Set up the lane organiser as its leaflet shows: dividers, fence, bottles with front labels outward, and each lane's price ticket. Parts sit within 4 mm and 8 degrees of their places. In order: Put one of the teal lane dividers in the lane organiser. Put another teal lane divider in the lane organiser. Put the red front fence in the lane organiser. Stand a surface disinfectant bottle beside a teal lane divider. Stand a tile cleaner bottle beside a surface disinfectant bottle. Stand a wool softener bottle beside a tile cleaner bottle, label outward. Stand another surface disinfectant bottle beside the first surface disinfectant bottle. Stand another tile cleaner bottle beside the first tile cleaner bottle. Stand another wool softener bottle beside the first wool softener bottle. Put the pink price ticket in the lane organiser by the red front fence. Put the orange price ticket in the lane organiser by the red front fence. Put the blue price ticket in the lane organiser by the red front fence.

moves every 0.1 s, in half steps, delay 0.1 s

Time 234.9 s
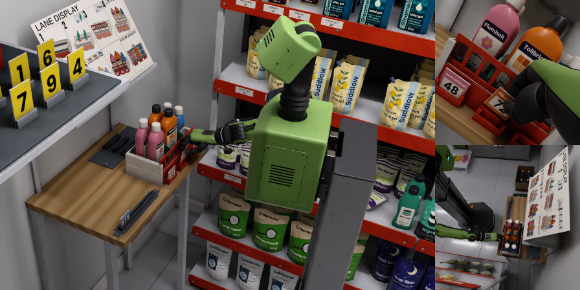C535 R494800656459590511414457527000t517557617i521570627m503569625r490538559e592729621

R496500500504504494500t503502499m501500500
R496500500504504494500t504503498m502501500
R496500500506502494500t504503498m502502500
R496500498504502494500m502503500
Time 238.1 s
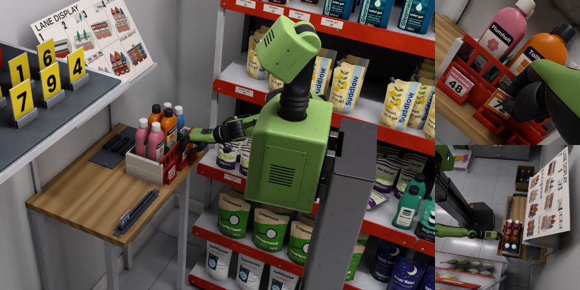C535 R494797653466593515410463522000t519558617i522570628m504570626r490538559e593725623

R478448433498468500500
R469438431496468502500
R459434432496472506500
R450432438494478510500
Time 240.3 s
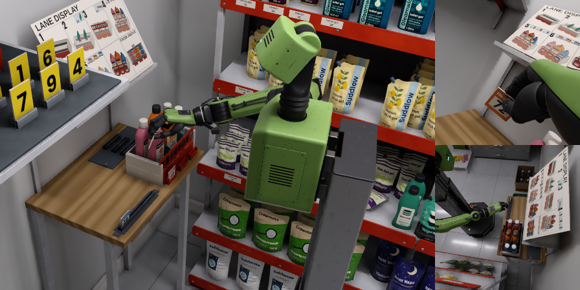C535 R469755615439578485422438495000t519557617i521570628m505567625r490538559e586714632

hold
hold
R507512520500500494500
R516526545502498488500
R532542561507494482500
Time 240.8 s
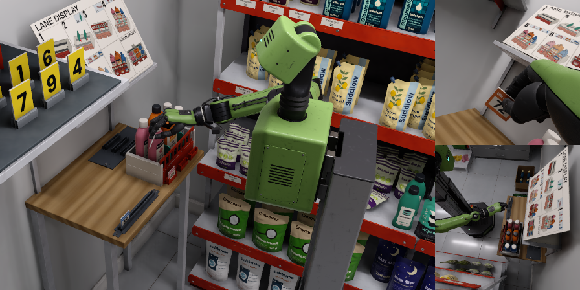C535 R469756617440579485421439495000t519557617i521570628m505567625r490538559e586713632

R544552566511492476500
R549558568515494475500
R549558568519498477500
R552562564517506481500
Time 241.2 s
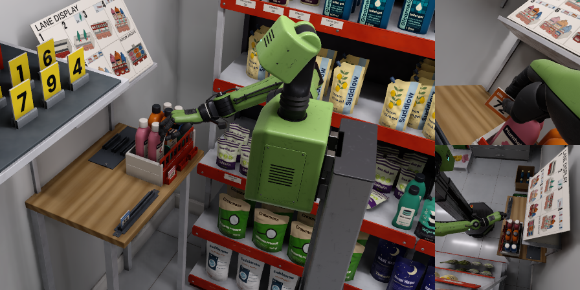C535 R477765628451586487414450489000t519557617i521570628m505567625r490538559e584702636

R554566560511514484500
R554572558506524490500
R552574556504532496500
R540572550502536500500
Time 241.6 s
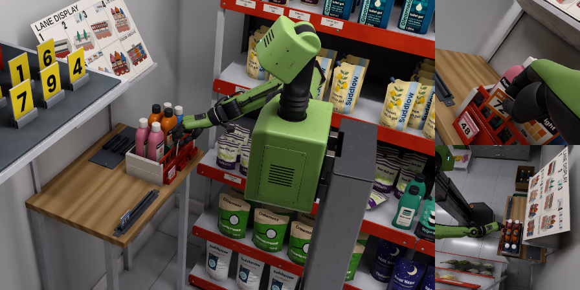C535 R489781644463593500407463492000t519557617i521570628m505567625r490538559e587703635

R526566541502536504500
R511554532502532506500
R499542522500526506500
R496524512500514504500
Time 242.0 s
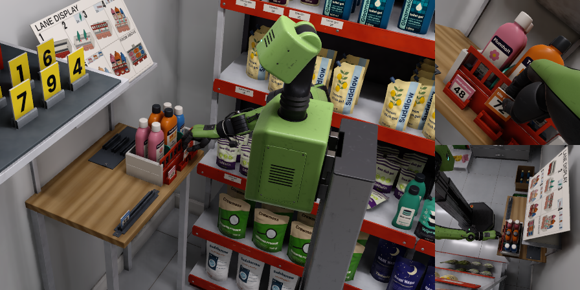C535 R496795653462592510409461515000t519557617i521570628m505567625r490538559e593720626

hold
hold
hold
R496504502502502500500
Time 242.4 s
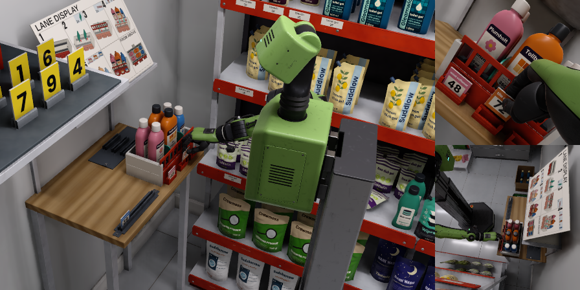C535 R495798655461591513411459521000t519557617i521570628m505567625r490538559e593725623

R492508502504502502500
R492510502504502504500
R494510500502502504500
hold
